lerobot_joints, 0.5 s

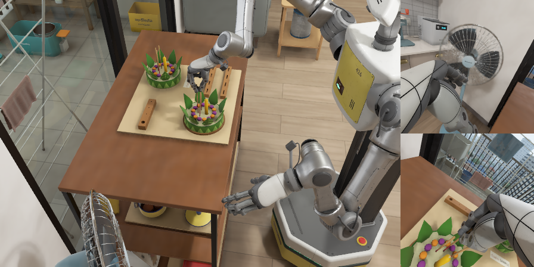R joints 112 62 -119 126 56 -63 118, 644 -193 184, 5 3 -100, 94 -34 4, 0, tips 17 44 134, 26 55 136, 7 56 135, -10 44 69. L joints 24 24 14 136 25 -100 67, 600 341 228, 50 -53 -68, -78 -62 -9, 104, tips 9 10 133, 25 -112 135, 6 -113 135, -11 -113 131. Torso joints 690. Camera 793 961 1155, -9 -68 -73, -99 16 -3
{"right_j1.pos": 112.3, "right_j2.pos": 62.4, "right_j3.pos": -118.5, "right_j4.pos": 126.0, "right_j5.pos": 55.5, "right_j6.pos": -63.3, "right_j7.pos": 118.4, "right_grip.pos": 0, "right_thumb_x.pos": 17.5, "right_thumb_y.pos": 44.2, "right_thumb_z.pos": 134.2, "right_index_x.pos": 25.7, "right_index_y.pos": 55.4, "right_index_z.pos": 135.8, "right_middle_x.pos": 6.9, "right_middle_y.pos": 55.8, "right_middle_z.pos": 135.2, "right_ring_x.pos": -10.4, "right_ring_y.pos": 44.1, "right_ring_z.pos": 69.2, "left_j1.pos": 24.3, "left_j2.pos": 23.6, "left_j3.pos": 13.8, "left_j4.pos": 136.4, "left_j5.pos": 25.1, "left_j6.pos": -100.0, "left_j7.pos": 67.3, "left_grip.pos": 100, "left_thumb_x.pos": 8.8, "left_thumb_y.pos": 9.9, "left_thumb_z.pos": 133.1, "left_index_x.pos": 24.9, "left_index_y.pos": -112.4, "left_index_z.pos": 134.9, "left_middle_x.pos": 6.5, "left_middle_y.pos": -112.7, "left_middle_z.pos": 135.3, "left_ring_x.pos": -11.4, "left_ring_y.pos": -113.2, "left_ring_z.pos": 131.3, "t1.pos": 690.5}

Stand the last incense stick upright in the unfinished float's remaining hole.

{"right_j1.pos": 112.2, "right_j2.pos": 62.0, "right_j3.pos": -119.5, "right_j4.pos": 125.9, "right_j5.pos": 54.6, "right_j6.pos": -62.7, "right_j7.pos": 119.3, "right_grip.pos": 0, "right_thumb_x.pos": 17.3, "right_thumb_y.pos": 44.9, "right_thumb_z.pos": 133.5, "right_index_x.pos": 25.1, "right_index_y.pos": 54.0, "right_index_z.pos": 135.2, "right_middle_x.pos": 6.6, "right_middle_y.pos": 55.8, "right_middle_z.pos": 134.8, "right_ring_x.pos": -10.4, "right_ring_y.pos": 44.1, "right_ring_z.pos": 69.2, "left_j1.pos": 24.4, "left_j2.pos": 23.7, "left_j3.pos": 13.8, "left_j4.pos": 136.5, "left_j5.pos": 25.1, "left_j6.pos": -100.2, "left_j7.pos": 67.3, "left_grip.pos": 100, "left_thumb_x.pos": 8.8, "left_thumb_y.pos": 9.9, "left_thumb_z.pos": 133.1, "left_index_x.pos": 24.9, "left_index_y.pos": -112.4, "left_index_z.pos": 134.9, "left_middle_x.pos": 6.5, "left_middle_y.pos": -112.7, "left_middle_z.pos": 135.3, "left_ring_x.pos": -11.4, "left_ring_y.pos": -113.2, "left_ring_z.pos": 131.3, "t1.pos": 689.7}
